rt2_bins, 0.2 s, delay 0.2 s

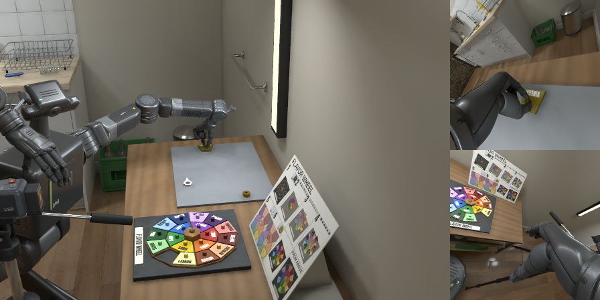R 266 -272 394, -1 0 -100, 100 0 -1, 96, tips 15 -12 123, 21 106 124, 4 106 125, -13 107 122, -28 104 102. L 350 743 37, 0 0 -100, 88 -48 0, 2, tips 15 -33 124, 16 -56 125, 7 -44 65, -9 -41 58, -21 -40 52. Base. Camera 1021 -1233 997, -25 87 -43, 96 28 -1

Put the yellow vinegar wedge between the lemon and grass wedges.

0 128 128 128 128 128 128 0 128 128 128 128 128 128 128 128 128 128 128 128 128 128 128 129 119 149 128 128 117 255 128 128 128 128 128 128 128 127 127 128 128 128 127 127 127 128 128 128
